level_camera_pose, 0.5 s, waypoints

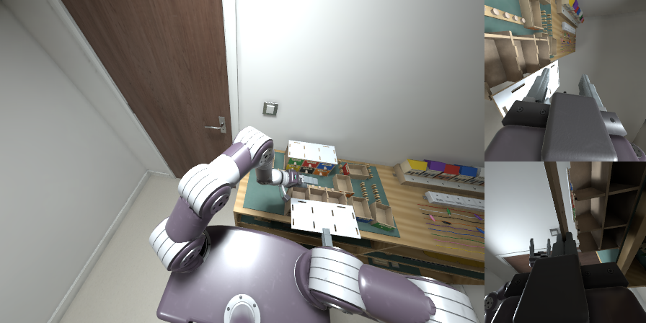R 375 777 177, 15 -1 99, 1 100 1, 6. L 303 649 354, 95 31 0, 30 -92 -26, 60. Base. Camera 968, 0 81 59, 100 0 0
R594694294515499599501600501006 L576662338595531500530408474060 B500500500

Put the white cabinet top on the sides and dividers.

R593697294519500598500600500000 B500501500
